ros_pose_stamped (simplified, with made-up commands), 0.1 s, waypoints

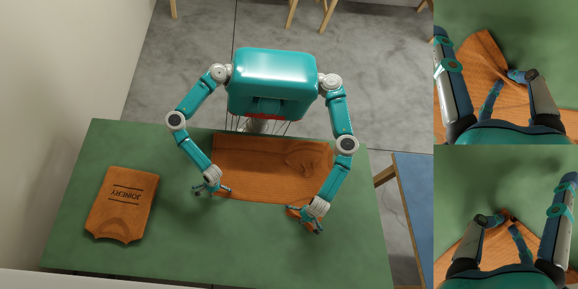R 516 -247 13, 0 1 -100, -100 -1 0, 14, tips 0 -13 123, 94 0 111, 0 14 123, -96 0 109. L 613 218 13, 0 0 -100, 86 -52 0, 14, tips 0 13 123, 96 0 109, 0 -14 123, -93 0 112. Base. Camera 964 -224 1353, -47 -1 -88, -10 99 3
right_pose: {position: {x: 0.5165, y: -0.2466, z: 0.0135}, orientation: {x: -0.711, y: 0.703, z: 0.003, w: 0.002}}
right_gripper: {position: 0.0136}
right_thumb: {thumb_x: 0.0000, thumb_y: -0.0126, thumb_z: 0.1233}
right_index: {index_x: 0.0937, index_y: 0.0000, index_z: 0.1108}
right_middle: {middle_x: 0.0000, middle_y: 0.0145, middle_z: 0.1228}
right_ring: {ring_x: -0.0956, ring_y: 0.0000, ring_z: 0.1087}
left_pose: {position: {x: 0.6125, y: 0.2176, z: 0.0133}, orientation: {x: 0.870, y: 0.492, z: 0.001, w: 0.002}}
left_gripper: {position: 0.0138}
left_thumb: {thumb_x: 0.0000, thumb_y: 0.0133, thumb_z: 0.1227}
left_index: {index_x: 0.0960, index_y: 0.0000, index_z: 0.1088}
left_middle: {middle_x: 0.0000, middle_y: -0.0139, middle_z: 0.1226}
left_ring: {ring_x: -0.0928, ring_y: 0.0000, ring_z: 0.1116}
base: {forward: 0.0000, left: 0.0000, turn_left: 0.000}

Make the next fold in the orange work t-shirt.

right_pose: {position: {x: 0.5134, y: -0.2467, z: 0.0094}, orientation: {x: -0.711, y: 0.704, z: 0.005, w: 0.000}}
right_gripper: {position: 0.0088}
right_thumb: {thumb_x: 0.0000, thumb_y: -0.0089, thumb_z: 0.1232}
right_index: {index_x: 0.0966, index_y: 0.0000, index_z: 0.1082}
right_middle: {middle_x: 0.0000, middle_y: 0.0114, middle_z: 0.1227}
right_ring: {ring_x: -0.0959, ring_y: 0.0000, ring_z: 0.1085}
left_pose: {position: {x: 0.6114, y: 0.2188, z: 0.0113}, orientation: {x: 0.874, y: 0.486, z: 0.001, w: 0.001}}
left_gripper: {position: 0.0092}
left_thumb: {thumb_x: 0.0000, thumb_y: 0.0105, thumb_z: 0.1227}
left_index: {index_x: 0.0965, index_y: 0.0000, index_z: 0.1086}
left_middle: {middle_x: 0.0000, middle_y: -0.0110, middle_z: 0.1226}
left_ring: {ring_x: -0.0966, ring_y: 0.0000, ring_z: 0.1081}
base: {forward: 0.0003, left: 0.0000, turn_left: 0.000}
